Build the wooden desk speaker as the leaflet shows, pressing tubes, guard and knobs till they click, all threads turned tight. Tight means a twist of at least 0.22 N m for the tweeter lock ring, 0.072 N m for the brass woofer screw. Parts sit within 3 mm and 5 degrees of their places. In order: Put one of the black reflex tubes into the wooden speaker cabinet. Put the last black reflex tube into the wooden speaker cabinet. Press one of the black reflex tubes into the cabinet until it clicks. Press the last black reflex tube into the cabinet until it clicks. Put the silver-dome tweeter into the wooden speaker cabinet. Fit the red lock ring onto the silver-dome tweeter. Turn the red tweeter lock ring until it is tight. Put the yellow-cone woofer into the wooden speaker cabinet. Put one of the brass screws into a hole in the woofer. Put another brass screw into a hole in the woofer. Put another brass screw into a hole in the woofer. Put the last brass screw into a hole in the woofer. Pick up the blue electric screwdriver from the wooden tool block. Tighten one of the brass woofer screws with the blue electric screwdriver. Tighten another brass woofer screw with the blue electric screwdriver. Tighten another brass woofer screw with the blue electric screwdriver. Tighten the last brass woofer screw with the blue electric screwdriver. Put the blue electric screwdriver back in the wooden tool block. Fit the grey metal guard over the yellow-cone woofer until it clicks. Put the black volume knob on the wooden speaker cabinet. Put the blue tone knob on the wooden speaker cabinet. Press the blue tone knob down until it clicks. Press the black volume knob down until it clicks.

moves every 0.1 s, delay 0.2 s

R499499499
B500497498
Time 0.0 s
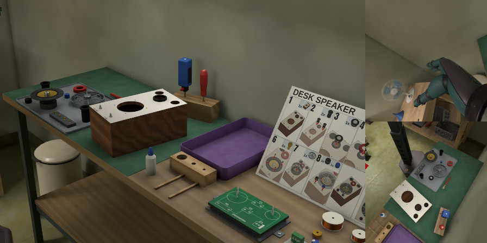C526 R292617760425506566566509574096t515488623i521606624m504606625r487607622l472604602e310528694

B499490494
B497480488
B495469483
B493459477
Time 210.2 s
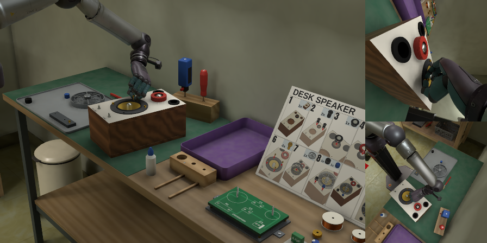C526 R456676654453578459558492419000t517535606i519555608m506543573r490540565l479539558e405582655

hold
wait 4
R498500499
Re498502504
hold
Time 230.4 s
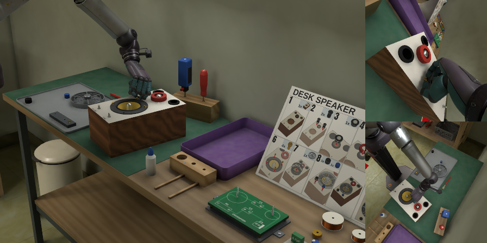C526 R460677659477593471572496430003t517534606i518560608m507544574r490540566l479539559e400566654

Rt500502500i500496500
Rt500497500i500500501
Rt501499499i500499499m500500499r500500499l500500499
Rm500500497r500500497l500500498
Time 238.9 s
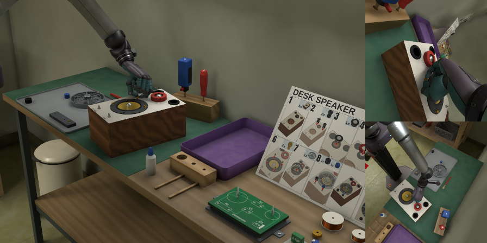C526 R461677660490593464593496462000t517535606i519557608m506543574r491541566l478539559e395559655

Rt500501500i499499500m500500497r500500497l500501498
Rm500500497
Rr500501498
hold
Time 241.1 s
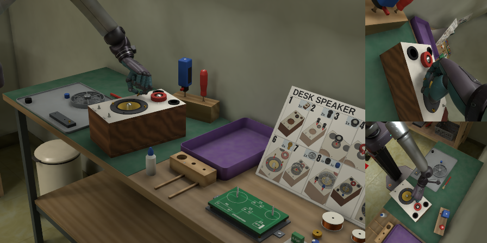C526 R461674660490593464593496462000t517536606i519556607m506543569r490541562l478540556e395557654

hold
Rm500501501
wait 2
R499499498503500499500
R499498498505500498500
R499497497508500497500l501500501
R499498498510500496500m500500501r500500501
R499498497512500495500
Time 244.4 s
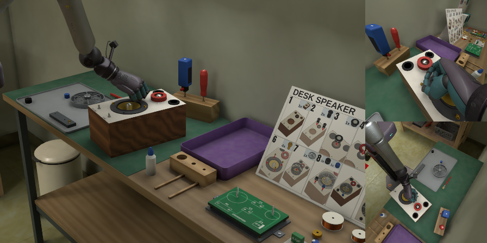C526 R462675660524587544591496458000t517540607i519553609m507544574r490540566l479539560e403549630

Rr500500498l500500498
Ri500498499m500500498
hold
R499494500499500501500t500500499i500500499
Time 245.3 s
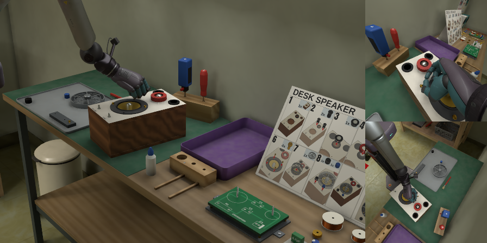C526 R463672660522589540590496457000t517537606i519556608m507544573r490540565l479539559e399546634

R498497503490502505500
R498497501491502504500e469510545
R499497501491502504500e476510534
R500497503489502505500
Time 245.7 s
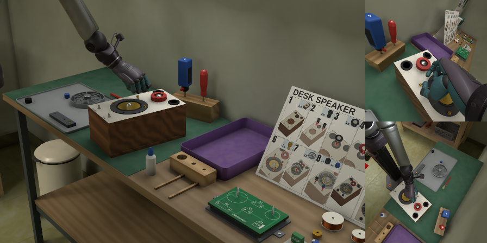C526 R462671660515596524589497455005t517532606i518562608m506544574r490540566l479539560e387545651

R499498503488503506500
R497499501486503508500
R497498501483504510500
R497498503482502510500
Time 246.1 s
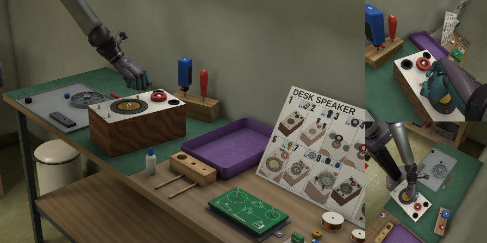C526 R462670661512598514589496454006t517532606i518562608m506544574r490540566l479539560e383546657

R497500503483496508500
R498502501486488506500
R499503500488483503500e499505507
R500503499490480502500
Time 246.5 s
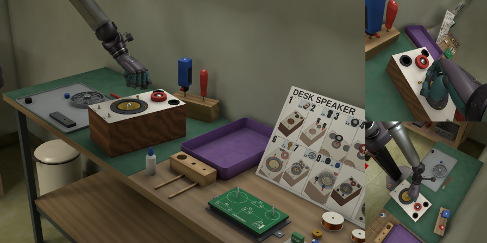C526 R461669662502600494587496452006t517532606i518562608m506544574r490540566l479539560e389547652

R500504500491479502500
R500504500491479502500
R500504500491479502500
R500504499492479501500
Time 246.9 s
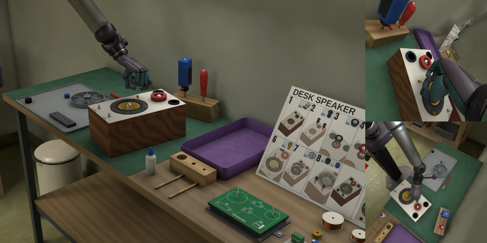C526 R460671661501598478596494474006t517532606i518562608m506544574r490540566l479539560e389548653

R499505499492480502500e494503509
R499504499493482501500e494503509
R499503499494486501500e496503507
R499502499496490501500
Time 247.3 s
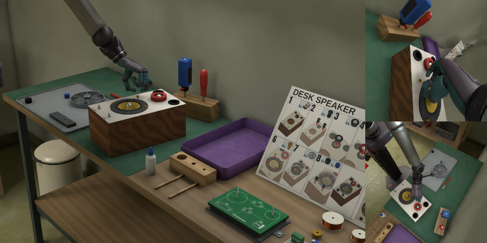C526 R461672661505595468600494500006t517532606i518562608m506544574r490540566l479539560e387549655

hold
hold
R500499499500499500500
hold
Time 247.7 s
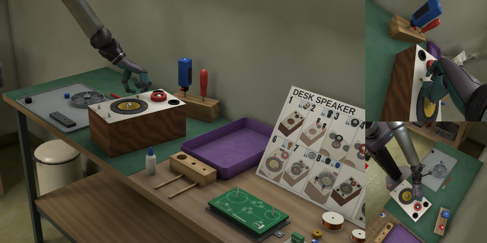C526 R461673661509593464599496515006t517532606i518562608m506544574r490540566l479539560e386549657

hold
hold
hold
R500503499500497499500
R500506499500494499500
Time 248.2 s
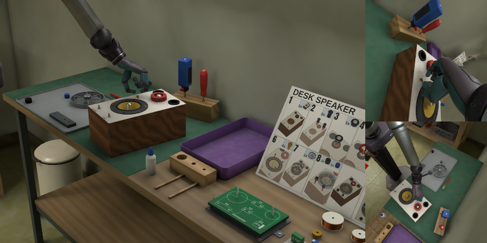C526 R461673661509593464599496515006t517532606i518562608m506544574r490540566l479539560e386549657

R500508499500494500500
R500506500500496500500
R500506499500498500500
R499505499
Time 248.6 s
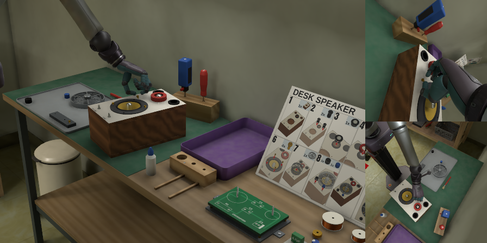C526 R461675661511593464598496521006t517532606i518562608m506544574r490540566l479539560e386551659

R499504499
hold
hold
hold
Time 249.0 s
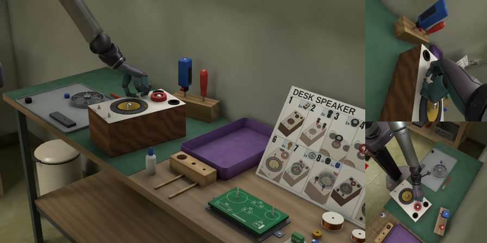C526 R461677661512593464597496522006t517532606i518562608m506544574r490540566l479539560e386552660

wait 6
R500500498
hold
hold
hold
Rt500505500i500495500
hold
hold
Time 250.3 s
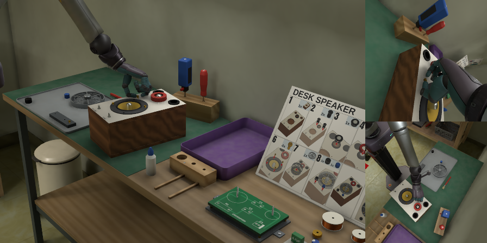C526 R461677661512593464597496522006t517532606i518562608m506544574r490540566l479539560e386552660

Ri500501500
hold
Rt500497500i500499500
Rt500498499i500496499m500500498r500500499l500500499
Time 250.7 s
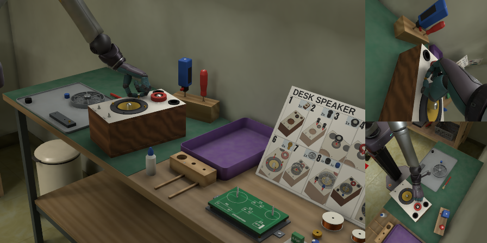C526 R461677661512593464597496522000t517537606i518558608m506543574r490540566l479539560e386552660

Rm500500497r500500497l500500498
Rt501501499m500500497l501500497
Rm500500497r500500497
Ri500498500m500500497r500501498l501501498
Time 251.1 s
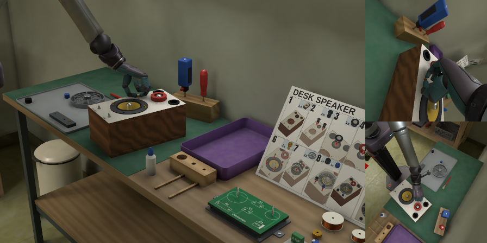C526 R461677661512593464597496522000t517535606i519556607m506543572r490540565l479539559e386552660

hold
Rt500502500r500501499l500501499
Ri500498499
Rl500500499
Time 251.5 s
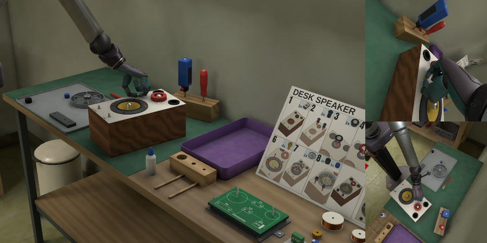C526 R461677661512593464597496522000t518535605i519555607m506543569r490541562l479540556e386552660

hold
R499500499
hold
hold
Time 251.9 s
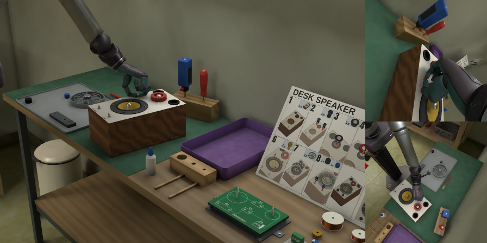C526 R461677661512593464597496522000t518536606i519555607m506543569r490541561l479540555e386552660

hold
R499499499
hold
R499498499
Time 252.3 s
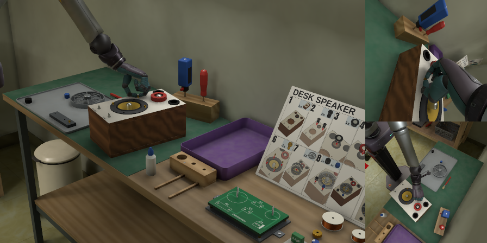C526 R461677661512593464597496522000t518536606i519555607m506543569r490541561l479540555e386552660

R500497499
R500496499
R500495498t500502499
R499495498
